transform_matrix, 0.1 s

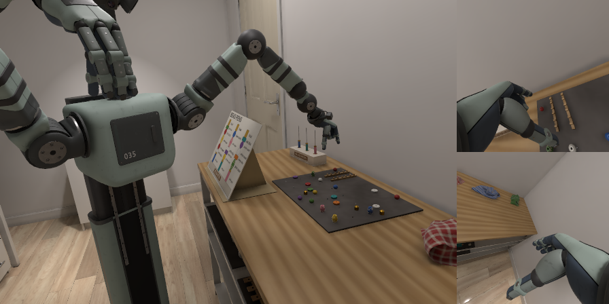R 516 -220 467, 0 0 -100, 100 0 0, 81, tips 13 -10 103, 18 89 104, 3 90 105, -11 90 102. L 354 663 149, 15 -1 -99, -9 -100 0, 58, tips 12 10 103, 13 -86 105, 5 -36 62, -8 -34 55. Base. Camera 886 -377 482, -70 65 -28, 70 71 -9
right matrix: 0.001 1.000 -0.002 0.516 1.000 -0.001 -0.001 -0.220 -0.001 -0.002 -1.000 0.467; gripper: 0.081; thumb: 0.013 -0.010 0.103; index: 0.018 0.089 0.104; middle: 0.003 0.090 0.105; ring: -0.011 0.090 0.102
left matrix: 0.985 -0.091 0.145 0.354 -0.091 -0.996 -0.008 0.663 0.145 -0.005 -0.989 0.149; gripper: 0.058; thumb: 0.012 0.010 0.103; index: 0.013 -0.086 0.105; middle: 0.005 -0.036 0.062; ring: -0.008 -0.034 0.055
base: 0.000 0.000 0.000

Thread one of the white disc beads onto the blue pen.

right matrix: 0.001 1.000 -0.001 0.516 1.000 -0.001 0.000 -0.220 0.000 -0.001 -1.000 0.467
left matrix: 0.987 -0.092 0.132 0.382 -0.092 -0.996 -0.006 0.657 0.132 -0.006 -0.991 0.134; gripper: 0.046; thumb: 0.012 -0.001 0.101; index: 0.013 -0.079 0.103
